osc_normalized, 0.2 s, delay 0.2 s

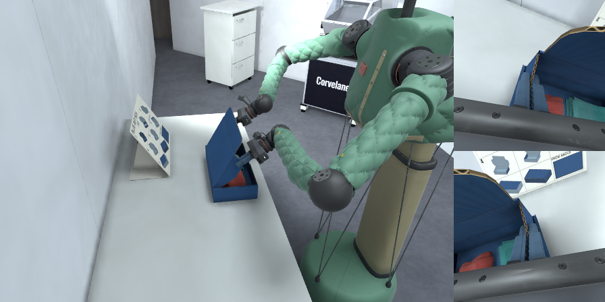R 669 -280 188, 83 -6 -55, -11 -99 -6, 2. L 670 45 191, 83 6 -56, 10 -99 5, 2. Base. Camera 885 1196 1013, -12 -83 -55, -99 14 0

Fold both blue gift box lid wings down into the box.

[-0.070, 0.000, -0.124, 0.000, -0.226, 0.000, 1.00, -0.074, -0.006, -0.121, -0.002, -0.236, -0.001, 1.00, 0.000, 0.000, 0.000]
